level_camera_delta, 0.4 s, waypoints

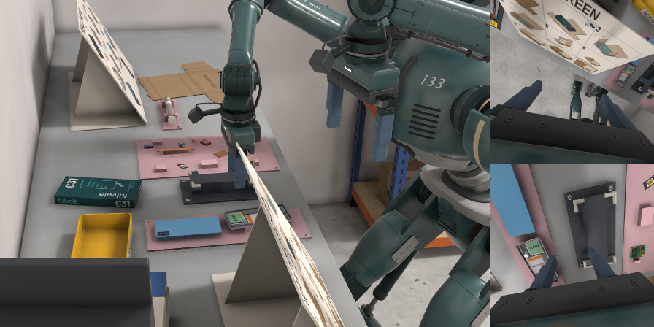R -2 721 1313, 0 100 1, -21 -1 98, 59. L 173 457 959, 0 100 0, -43 0 90, 110. Base. Camera 1570, 1 47 88, 100 -2 0

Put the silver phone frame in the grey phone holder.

R537502429500493500508 L500500500 B500500500
